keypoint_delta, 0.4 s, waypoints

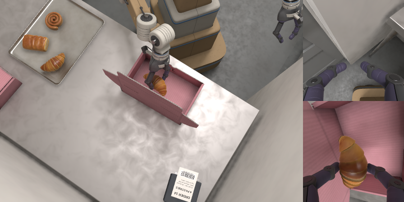R 16 1231 345, -5 90 -43, 71 34 61, 45, tips 0 -32 146, 0 30 146. L 536 1232 531, 18 84 -52, -94 0 -34, 26, tips 0 22 146, 0 -21 146. Base. Camera 1360, -1 98 22, 100 1 0

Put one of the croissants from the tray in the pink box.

R554498452543510510502499511t500503500i500496499 L501500500495501498504501501t500500500i500500500 B500500500
